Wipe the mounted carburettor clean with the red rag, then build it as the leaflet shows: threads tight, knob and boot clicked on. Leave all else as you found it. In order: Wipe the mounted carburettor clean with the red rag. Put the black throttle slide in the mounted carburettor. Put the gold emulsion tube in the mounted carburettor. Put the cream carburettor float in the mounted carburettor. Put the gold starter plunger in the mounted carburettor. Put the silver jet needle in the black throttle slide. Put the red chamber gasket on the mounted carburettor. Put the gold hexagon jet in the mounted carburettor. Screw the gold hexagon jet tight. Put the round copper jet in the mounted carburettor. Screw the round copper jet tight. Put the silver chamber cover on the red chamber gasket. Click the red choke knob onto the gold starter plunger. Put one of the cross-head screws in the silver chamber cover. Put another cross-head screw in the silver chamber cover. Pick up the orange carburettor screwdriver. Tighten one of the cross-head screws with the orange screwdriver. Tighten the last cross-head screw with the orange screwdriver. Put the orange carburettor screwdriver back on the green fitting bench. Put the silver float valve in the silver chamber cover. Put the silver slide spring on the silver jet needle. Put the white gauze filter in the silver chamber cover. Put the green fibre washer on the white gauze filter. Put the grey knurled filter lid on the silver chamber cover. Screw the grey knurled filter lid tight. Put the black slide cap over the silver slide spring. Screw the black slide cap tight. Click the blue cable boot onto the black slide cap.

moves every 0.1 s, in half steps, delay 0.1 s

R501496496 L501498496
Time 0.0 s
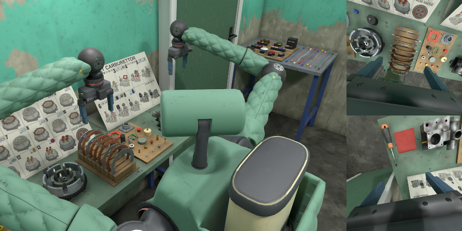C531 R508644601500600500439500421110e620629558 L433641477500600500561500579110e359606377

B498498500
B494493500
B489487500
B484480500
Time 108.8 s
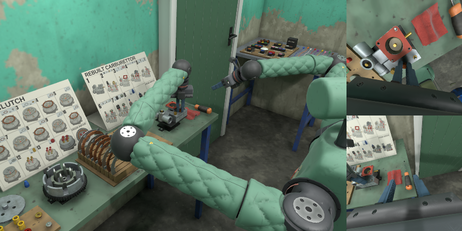C531 R557655579438562548561500579048e710628591 L512676550500600500600500495011e469639432

hold
hold
L500496498
hold
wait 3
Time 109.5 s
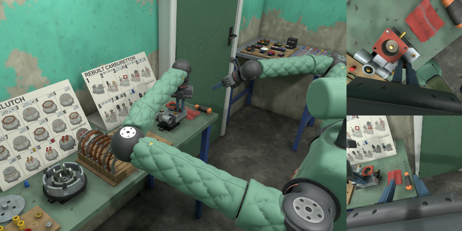C531 R557655579438562548561500579048e710628591 L512676550500600500599500489011e469639433

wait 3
L502496498500500500510
L502496498500500500509
hold
hold
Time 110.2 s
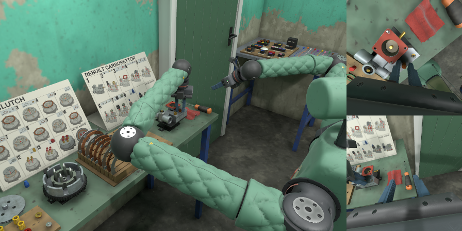C531 R556655579438562548561500579048e710628591 L512676551500600500599500489020e469639433

hold
L499498496500472500500
L499500496500428500500
L499500496500400500500
L501500496500390500500
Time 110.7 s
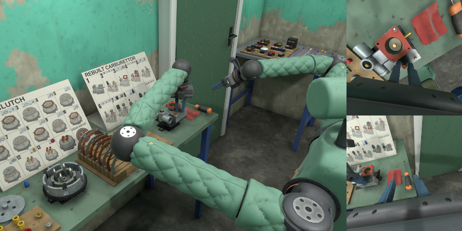C531 R557655579438562548561500579048e710628591 L512676550500600500597500524020e469638432

L502498498500390500500
L500496498500388500500
L500496498500388500500e505486503
L499496496500390500500
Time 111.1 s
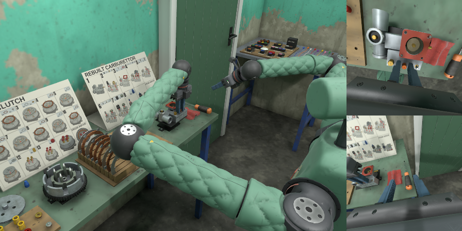C531 R557655579438562548561500579048e710628591 L512676550500600500547500588020e469635432

L501496496500390500500
L502498498500388500500
L502498498500388502500
L502496498500390502500
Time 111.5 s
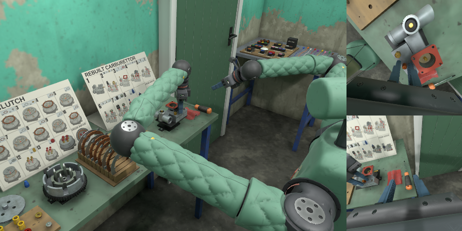C531 R557655579438562548561500579048e710628591 L512676550500600499467501594020e470631432

L502496498502390500500
L500496498502390500500e505488503
L499496496500388500500
L501496496500392500500
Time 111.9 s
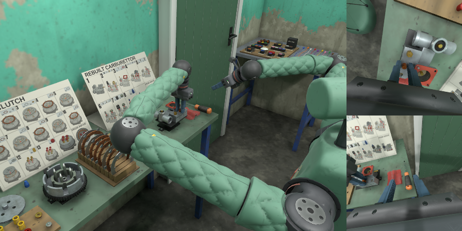C531 R556655579438562548561500579048e710628591 L512676550500600500408500539020e470627431

L500498498500390500500e507484505
L500496498500390500500
L502496498500388500500
L502498498500390500500
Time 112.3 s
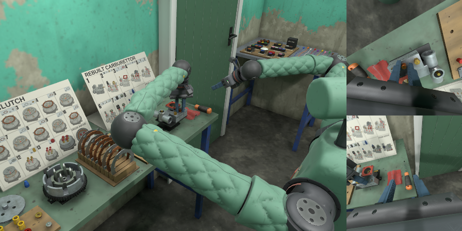C531 R557655579438562548561500579048e710628591 L512676550500600500409500459020e471622430

L499496496500388500500
L499496496500388500500e511476506
L502496498500390502500
L502496498500390500500
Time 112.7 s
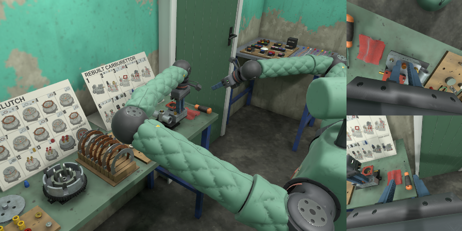C531 R556655579438562548561500579048e710628591 L512676550500600500470500405020e473616430

L500496498500390500500
L499498496500408500481
L500496498500454500500
hold
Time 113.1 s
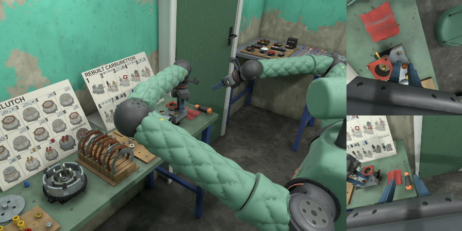C531 R557655579438562548561500579048e710628591 L512676550500600500539500408020e475611429

hold
hold
hold
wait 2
L501498496502524500500
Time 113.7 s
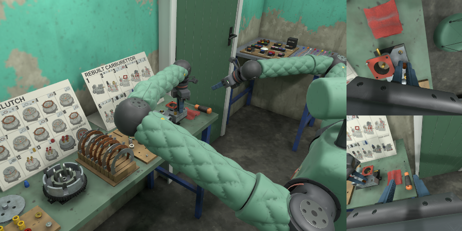C531 R557655579438562548561500579048e710628591 L512676550500600500540500408011e475611429

L501498496502550500500
L501498496500578500500
L502498498500600500500
L502498498500610500500e497532515
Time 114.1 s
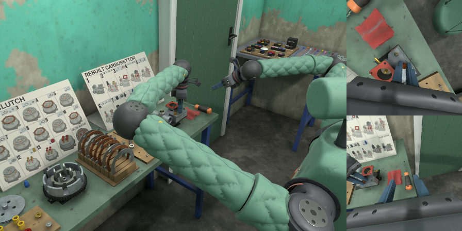C531 R556655579438562548561500579048e710628591 L512676550500600500487500401011e473616430

L501498496500612500500
L501498496500612500500
L501498496500612500500
L501498496500612500500
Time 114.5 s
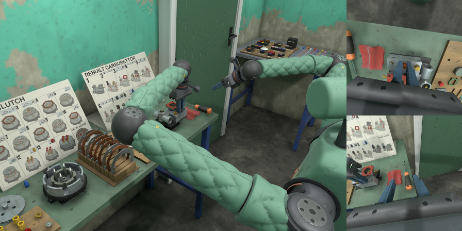C531 R557655579438562548561500579048e710628591 L512676550500600500418500443011e471622430

L501498496500612500500
L501498496500612500500
L501498496500610500500e500526514
L499498496500610500500
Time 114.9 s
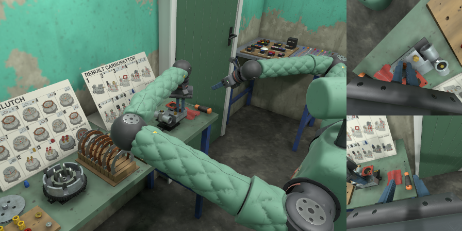C531 R557655579438562548561500579048e710628591 L512676551500600500403500523011e470627431

L499498496500612500500
L499498496500614500500
L499498496500610500500
L499498496500612500500
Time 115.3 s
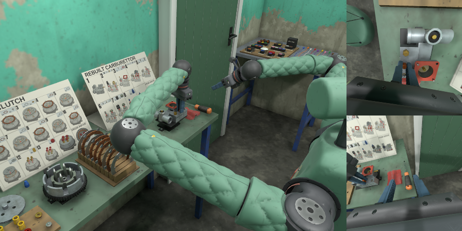C531 R557655579438562548561500579048e710628591 L512676550500600500452500588011e469631431

L499498496500612500500
L499498496500610500500e502520510
L499498496500612500500
L499498496500612500500
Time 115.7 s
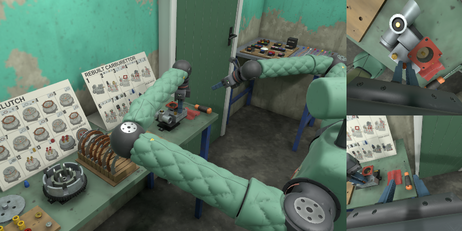C531 R557655579438562548561500579048e710628591 L512676550500600500533500595011e469635432

L499498496500612500500
L499498496500610500500
L499498496500614500500
L500498498500612500500e504514511
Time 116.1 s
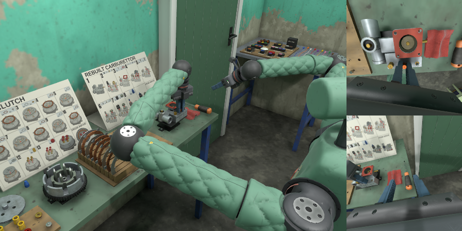C531 R557655579438562548561500579048e710628591 L512676550500600500592500539011e469639432

L500498498500604500500
L500498498500564500500
hold
L500498498500504500500
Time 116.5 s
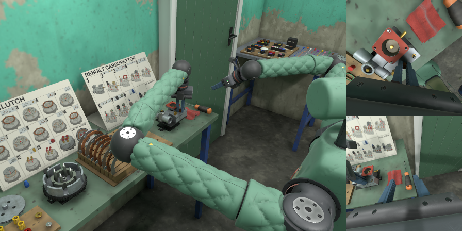C531 R556655579438562548561500579048e710628591 L512676550500600500599500490011e469640433

hold
hold
L500498498500498500510
L500498498500498500509
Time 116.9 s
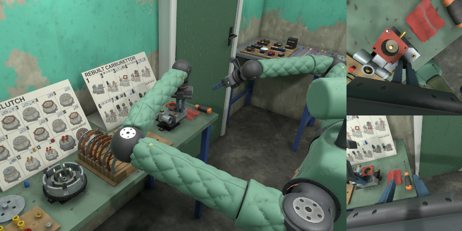C531 R557655579438562548561500579048e710628591 L512676550500600500599500490014e469640433

hold
hold
L501496496500492500500
L501496496500454500500
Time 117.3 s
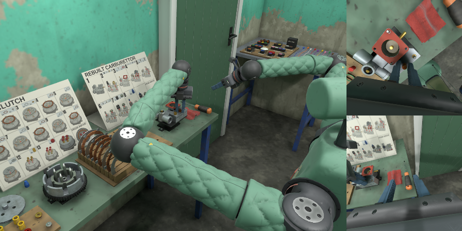C531 R557655579438562548561500579048e710628591 L512676550500600500600500492020e469639433

L501496496500414500500
L502498498500396500500
L500498498500390500500
L500496498500388500500
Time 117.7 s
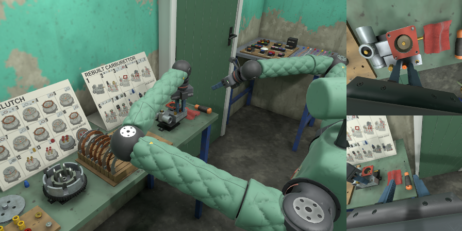C531 R557655579438562548561500579048e710628591 L512677550500600500580500560020e469638432

L501496496500388500500e505488505
L501496496500388500500
L500496498500388500500
L500496498502390500500
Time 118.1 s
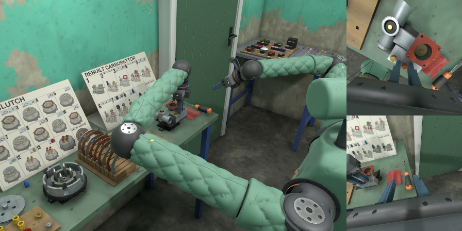C531 R557655579438562548561500579048e710629591 L512676550500600500509500600020e469634432

L502498498500390500500
L501498496500388500500
L502496498500390502500e508484509
L500496498500390502500
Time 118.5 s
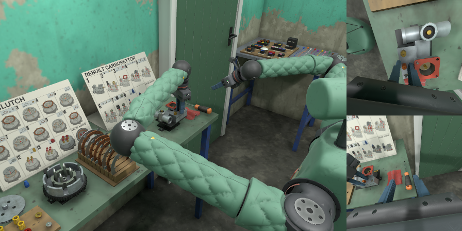C531 R556655579438562548561500579048e710628591 L512677550500600500433500574020e470630431

L502496498500390500500
L499498496502390500500
L499496496502390500500e507482505
L502496498500390500500
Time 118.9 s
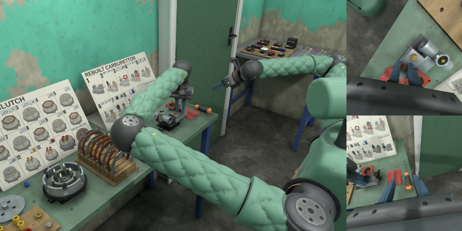C531 R556655579438562548561500579048e710628591 L512677550500600500400500500020e470626430

L502496498500390500500
L502496498500388500500
L499496496500388500500
L499498496500390500500
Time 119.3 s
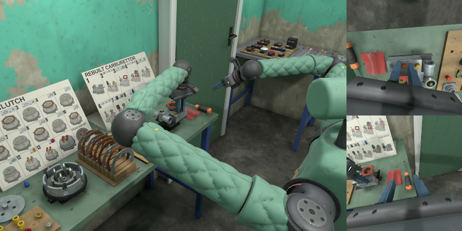C531 R557655579438562548561500579048e710628591 L512676550500600500432500426020e472621430

L500498498500390500500e512478508
L502496498500390500500
L502496498500388500500
L500496498500392500481
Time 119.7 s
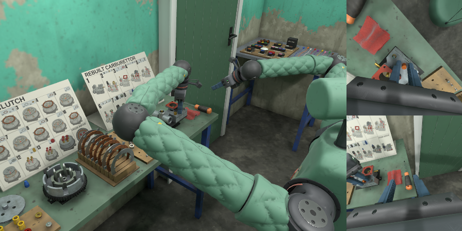C531 R557655579438562548561500579048e710629591 L512677550500600500509500400020e473615429

L499496496500428500500
L499496496500470500500
hold
hold
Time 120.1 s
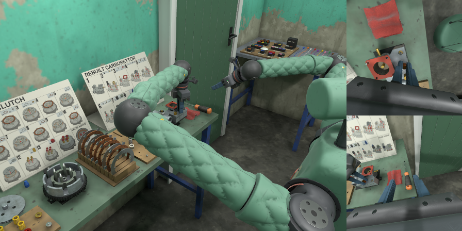C531 R557655579438562548561500579048e710628591 L512677550500600500541500409011e474612429

hold
L499496496500524502500
L499496496500552502500
L499496496500580500500
L499496496500600500500
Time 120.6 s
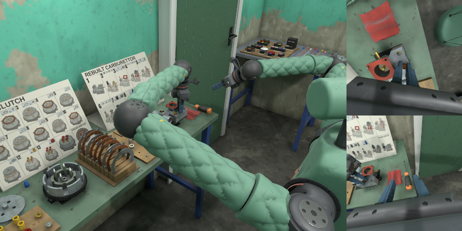C531 R557655579438562548561500579048e710628591 L512677550500600500516500401011e473615429

L499496496500608500500
L499496496500610500500e496532513
L499496496500612500500
L499496496500612500500
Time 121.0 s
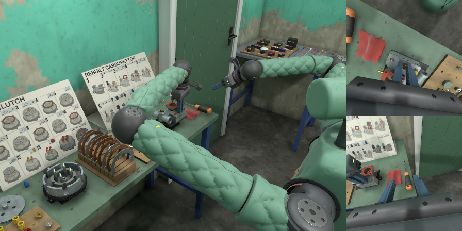C531 R557655579438562548561500579048e710628591 L512677550500600500439500421011e471621430

L499496496500610500500
L499496496500610500500
L499496496500612500500e500524514
L499496496500614500500
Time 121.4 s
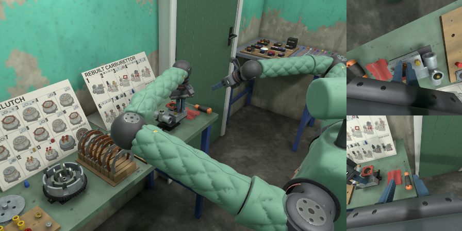C531 R557655579438562548561500579048e710628591 L512677550500600500400500491011e470626430

L499496496500612500500
L499496496500612500500
L499496496500612500500
L499496496500612500500
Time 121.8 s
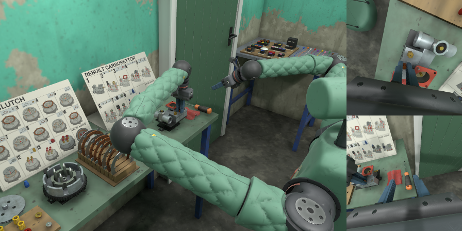C531 R557655579438562548561500579048e710628591 L512677550500600500427500568011e469631431

L499496496500612500500
L499496496500612500500e502522512
L499496496500614500500
L499498496500612500500
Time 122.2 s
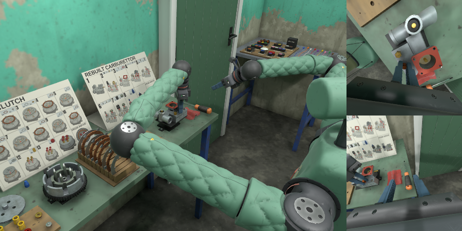C531 R557655579438562548561500579048e710628591 L512677550500600500502500600011e469635432

L499498496500612500500
L499498496500610500500
L499498496500612500500e504514511
L499498496500612500500
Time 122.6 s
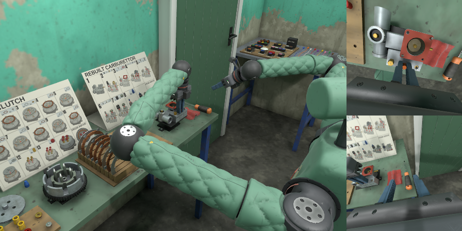C531 R557655579438562548561500579048e710628591 L512677550500600500576500565011e469638432

L499498496500610500500
L499498496500604500500
L499498496500566500500
L499498496500524500500
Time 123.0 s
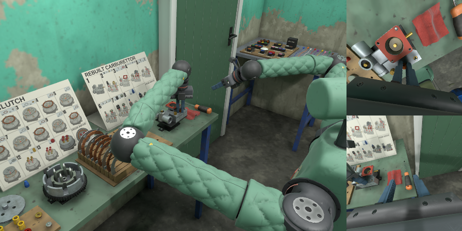C531 R557655579438562548561500579048e710628591 L512677550500600500600500493011e469640433

hold
hold
L500496498500500500500
hold
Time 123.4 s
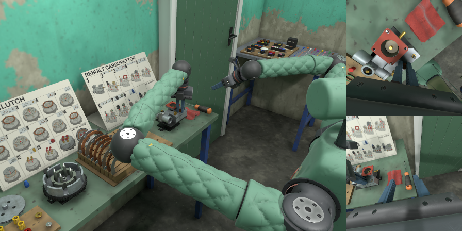C531 R557655579438562548561500579048e710628591 L512677550500600500599500488011e469640433

hold
hold
L502496498500500500500
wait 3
L500496498500500500510
L500496498500500500509
hold
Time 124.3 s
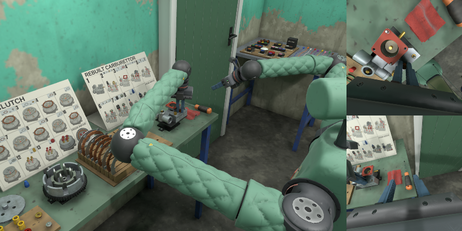C531 R557655579438562548561500579048e710629591 L512677550500600500599500488011e469640433

hold
L501498496
L501498496500472500500
L499498496500434500500
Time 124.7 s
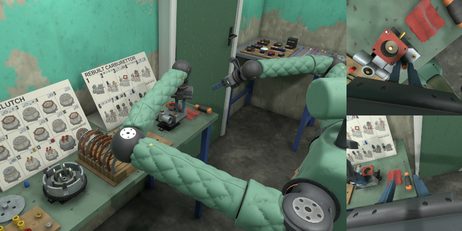C531 R557655579438562548561500579048e710629591 L512677550500600500600500490020e469640433

L499498496500408500500
L499498496500396500500
L502498498500392500500
L502498498500392500500
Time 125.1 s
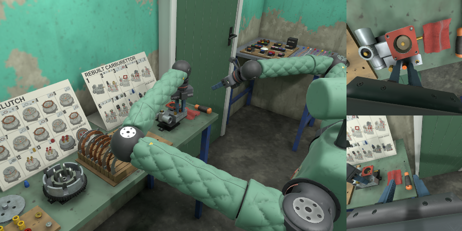C531 R557655579438562548561500579048e710628591 L512677550500600500582500557020e469638432

L502498498500390500500
L499498496500390500500e505488505
L499498496500388500500
L498498498500388502500
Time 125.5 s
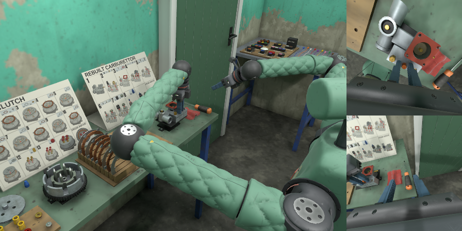C531 R557655579438562548561500579048e710629591 L512677550500600500514500599020e469635432

L500498498500388500500
L501498496500390500500
L499498496500392500500
L499498496500388500500
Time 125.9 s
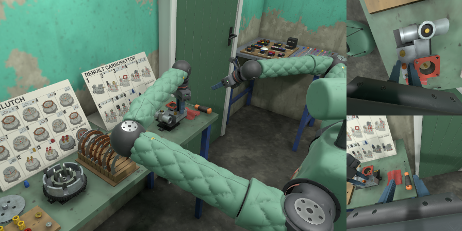C531 R557655579438562548561500579048e710629591 L512677550500600500437500577020e470632431

L500498498500388500500e507480505
L500498498500390500500
L501498496500392502500
L501498496500390502500
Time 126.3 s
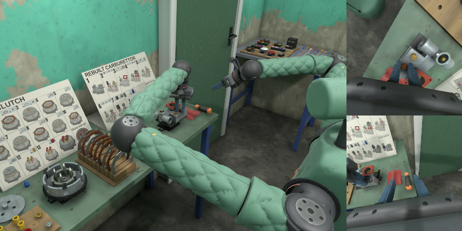C531 R557655579438562548561500579048e710629591 L512677550500600500400500505020e470626431

L501498496500390500500
L500498498500388498500
L500498500500388500500
L500498498500390500500
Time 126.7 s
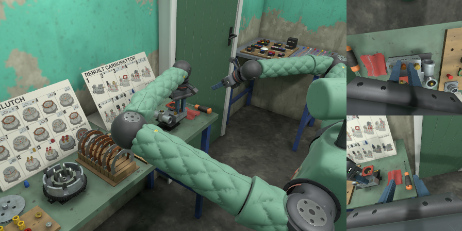C531 R556655579438562548561500579048e710629591 L512677550500600500429500430020e471622430

L501498496500388500500
L499498496500388500500e511476506
L500498498500390500500
L500498498500400500480
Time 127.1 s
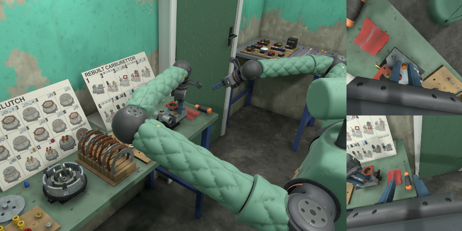C531 R557655579438562548561500579048e710629591 L512677550500600500503500400020e473616430

L497498496500438500500
L499496496
hold
L499498496500500500500
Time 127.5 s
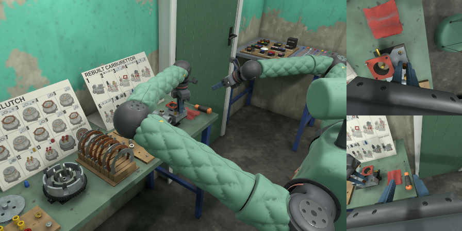C531 R556655579438562548561500579048e710629591 L512677550500600500540500408011e474614429

hold
hold
hold
L499498496500524500500
L499498496500552500500
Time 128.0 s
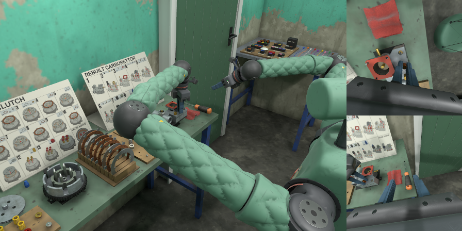C531 R557655579438562548561500579048e710628591 L512677550500600500534500406011e473614429

L499498496500580500500
L501498496500604500500
L501498496500614500500
L501498496500614500500
